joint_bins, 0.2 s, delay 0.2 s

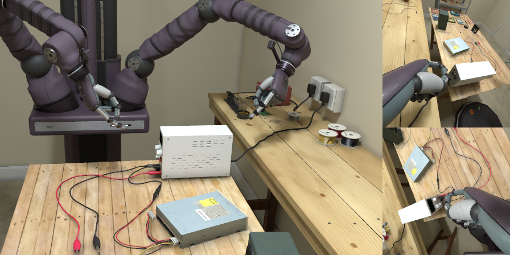R joints 13 27 50 116 -16 32 103, 495 114 228, -23 91 -34, 49 -20 -85, 0, tips 34 89 105, 29 117 140, 6 31 68, -8 29 61, -21 30 56. L joints 55 26 20 66 16 83 -22, 462 522 214, -29 -68 -67, -93 2 37, 0, tips 35 -88 105, 30 -117 140, 5 -32 67, -8 -29 61, -21 -30 56. Torso joints 439. Camera 1770 41 647, -91 20 -36, 20 98 5

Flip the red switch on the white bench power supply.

done
